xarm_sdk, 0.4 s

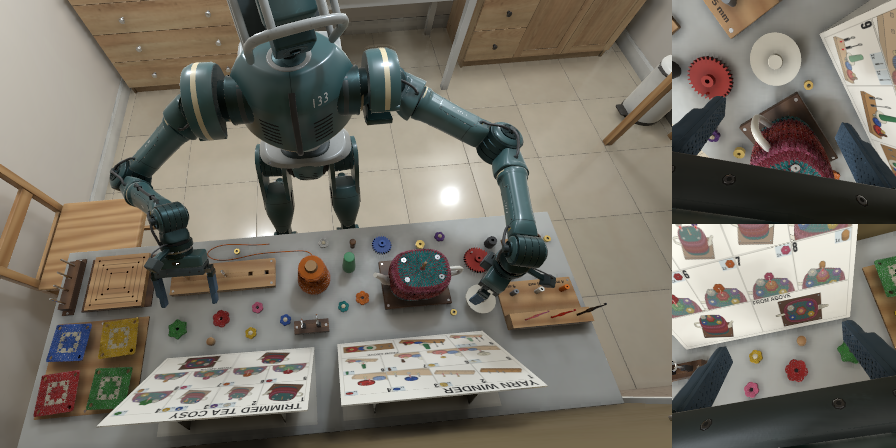R 484 -295 229, 70 -2 -71, -1 -100 1, 110. L 501 440 188, 1 0 -100, 70 -72 1, 110. Base. Camera 723 55 1052, -44 2 -90, 9 100 -2
right.set_servo_cartesian([484.3, -294.7, 228.7, 179.2, -44.7, -0.1])
right.set_gripper_position(850)
left.set_servo_cartesian([501.1, 440.4, 187.8, 179.6, -0.3, 44.3])
left.set_gripper_position(850)
base.move(0.0, 0.0, 0.0)

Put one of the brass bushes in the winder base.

right.set_servo_cartesian([484.4, -294.6, 228.8, 179.2, -44.7, -0.1])
left.set_servo_cartesian([509.3, 430.1, 155.7, 179.6, -0.3, 43.4])
left.set_gripper_position(541)
base.move(0.2, 0.0, 0.0)
